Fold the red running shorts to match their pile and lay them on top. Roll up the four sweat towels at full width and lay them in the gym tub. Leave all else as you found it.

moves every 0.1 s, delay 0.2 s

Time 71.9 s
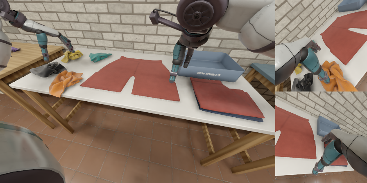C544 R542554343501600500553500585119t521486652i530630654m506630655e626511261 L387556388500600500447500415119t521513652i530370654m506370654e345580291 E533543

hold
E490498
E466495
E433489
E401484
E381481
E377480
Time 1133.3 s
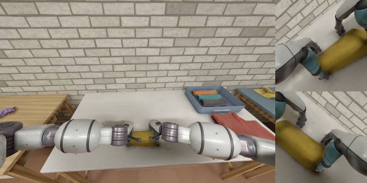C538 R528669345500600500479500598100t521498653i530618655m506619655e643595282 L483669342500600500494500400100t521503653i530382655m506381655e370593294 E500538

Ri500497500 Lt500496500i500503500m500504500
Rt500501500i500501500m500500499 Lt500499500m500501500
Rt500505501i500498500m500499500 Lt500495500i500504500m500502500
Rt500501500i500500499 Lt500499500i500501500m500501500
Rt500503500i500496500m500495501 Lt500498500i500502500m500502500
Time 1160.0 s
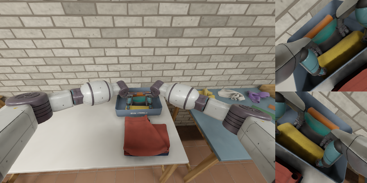C538 R523662407500597474482526595063t521516653i530600654m506600654e611587317 L478662405501596474490474404064t521483653i530401654m506397655e391575319 E500538

hold
hold
R500498500501500499500 L501497501501500500500
R500494500 L501493501
R500491500501500499500 L501489501502500500500
R499489500502500500500 L501488500
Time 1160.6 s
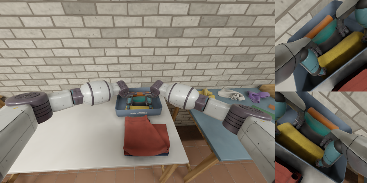C538 R523661407501597475483525595063t521516653i530600654m506600654e611587316 L478661405501597474490475404062t521483653i530401654m506400655e391575318 E500538

R499486500502500500500 L500486500502500500500
R500483501503500500500t500499500i500501500m500501500e506491500 L500483501503500500500t500502500i500499500m500499500
R500479501504500500500e508489499 L499480500504500500500
R502478500505500500500t500498500i500502500m500502500e510491498 L499478499505500500500t500502500i500498500m500498500
R503476500506500500500t500497500i500502500e512492496 L497477499506500500500t500502500i500498500m500498500e488488497
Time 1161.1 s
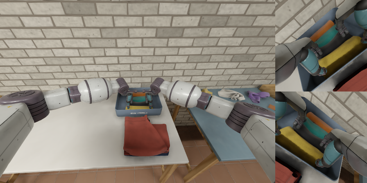C538 R523654407501598479483521596064t521516653i530600654m506600654e613584317 L478654406501598479490479403063t521484653i530400654m506400655e389573318 E500538

R504477500506500500500t500498500e512493495 L496477499506500500500e488488496
R505476501507500501500t500497500i500503500m500503500e512492494 L495475500507500500500t500503500i500497500m500497500e488489494
R507478500507501500500t500499500i500502500m500502500e513492493 L493478500507500500500t500501500i500499500m500499500e487491493
R507478498507501500500t500495500i500504500m500504500 L493478500507500500500t500504500i500496500m500496500
R508479496507501500500t500498500i500501500m500501500 L491479499506500500500t500501500i500499500m500499500
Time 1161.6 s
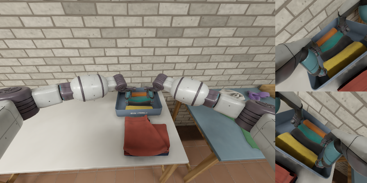C538 R525641408501600491483509598070t521513653i530603654m506603654e619580315 L476641406500600491490491401069t521487653i530397654m506397655e383567316 E500538

R510480495506501500500t500496500i500504500m500504500 L489480498506499500500t500505500i500496500m500496500
R512481493506502500500t501499500i500501500m500501500 L487481496506498500500t500501500i500499500m500499500
R514482492505502500500t501496500i500504500m500505500 L486483493506499500500t500505500i500496500m500496500
R515484491505502500500t500498500i500501500m500501500 L485484491505499500500t500501500i500499500m500499500
R516485490505502500500t500495500i500504500m500504500 L484486490505499500500t500504500i500496500m500496500e482493487
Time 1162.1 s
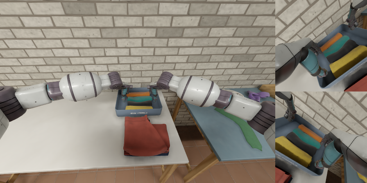C538 R531630406500600504486496599077t521510653i530607655m506607654e627577310 L470630405500600503492503400076t521490653i530394654m506394655e375563311 E500538

R517487489505502500500t500499500i500501500m500501500e518493485 L483487490505499500500t500501500i500499500m500499500e482493486
R518489489504502500500t500496500i500504500m500504500e518492484 L483489489504499500500t500505500i500495500m500496500e482495484
R517489489504502500500t500499500i500502500m500501500e517494484 L483489489504499499500t500502500i500499500m500499500e483496484
R515493490503502500500t500495500i500505500m500505500e515497485 L484493490503499500500t500504500i500496500m500496500
R513495491503501500500t500498500i500501500m500501500 L486495492503499500500t500501500i500499500m500498500
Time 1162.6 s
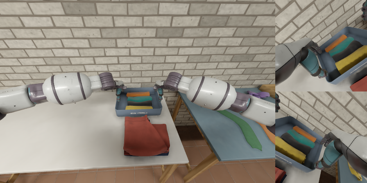C538 R540622401500599513490487599086t521505653i530611655m506611654e637574302 L462622400500599513493513401085t521495653i530389654m505389655e365561303 E500538

R510495494502501500500t500496500i500504500m500504500 L490495495t501505500i500495500m500495500
R507498495501501500500t500494500i500506500m500506500 L493498496501499500500t500507500i500493500m500493500
R503499498t500491500i500509500m500510500 L497499498t500510500i500490500m500490500
R502500500t500493500
hold
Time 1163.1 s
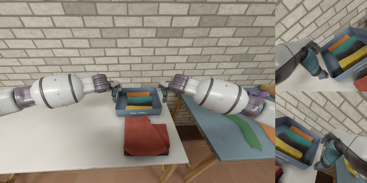C538 R545620398500598518492482598099t521498653i530618655m506618654e643573296 L456620396500598518495518402099t521502653i530382655m505382655e359560296 E500538

L500500500
Rt500499500i499501500
R502498498501500500500 L498497498501500500500
R504495495502500500500t500499500i500501500m500501500 L495495496502500500500t500501500i500499500m500499500
R507492492503501501500 L492493493503500500500
R508490490503501501500t500499500i500502500m500502500 L490491490503499500500t500502500i500498500m500498500
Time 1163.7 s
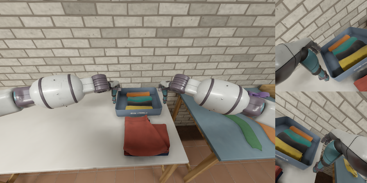C538 R546620397500598518492482598111t521492653i530624655m506623654e644573295 L456619396500598518495518402110t521507653i530377654m505377655e358560295 E500538

R512488488504501500500 L487488488504499500500
R514486487505501500500t500499500 L485486486505499499500t501502500m500498500
R514486485506501501500t500499499i500501500m500502500 L483485485506498499500i500499500
R514485485506501501500t500498500 L483485485506498500500m501498500
R515485485505502500500i500501500m500502501 L484485486505499500500t500501500i500498500
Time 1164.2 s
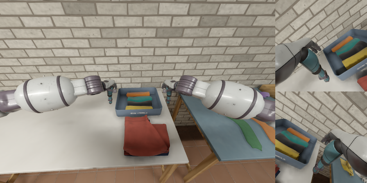C538 R552613392500596526494474596115t521490653i530626654m505625654e652570285 L449613390500597526497526404115t521510653i530374654m505374655e350558285 E500538

R515485486505502500500t501499500m500501500e514489481 L484485486505499500500e485492479
R514486486505501500500t501498500i500501500m500502500 L484485486505499500500t500502500i500499500m500498500
R513486486505501501500 L484486487505499499500
R512487488505501501500t500498499i500502499m500502500 L486488488505499499500t500502500i500499500m500498500
R511490490504501500500i500502499m500501500 L488490490504499500500t500501500i499500500m499500500
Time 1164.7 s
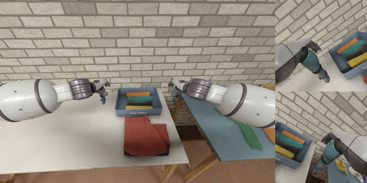C538 R559605385499593535496465593119t522489653i530628654m505628654e658566276 L441605383500594535499535406119t522511653i530372654m506373655e344556275 E500538

R508493493503501500500i500503499m500501500 L491492493503499500500t500501500i500498500m500498500
R505496496502501500500 L494495496502499500500i500498499
R503498498 L497498498
hold
L500500500
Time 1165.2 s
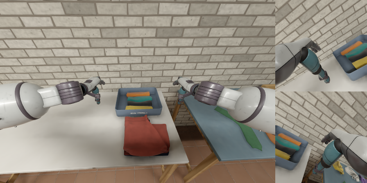C538 R565600380499591542499458591119t522487652i530627654m505630654e662563268 L435600378499591542501542409119t521513652i530373654m506370655e339555266 E500538

hold
hold
hold
hold
hold
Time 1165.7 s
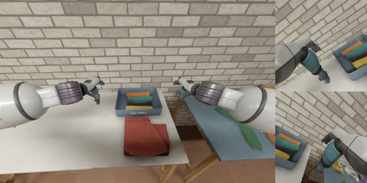C538 R565600380499591542499458591119t522487652i530628654m505630654e662563268 L435600378499591542501542409119t521513652i530375655m506370655e339554266 E500538

hold
hold
hold
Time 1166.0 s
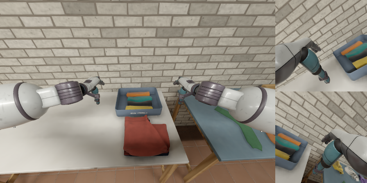C538 R565600380499591542499458591119t522487652i530628654m505630654e662563268 L435600378499591542501542409119t521513652i530375655m506370655e339554266 E500538

hold
hold
hold
hold
hold
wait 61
done
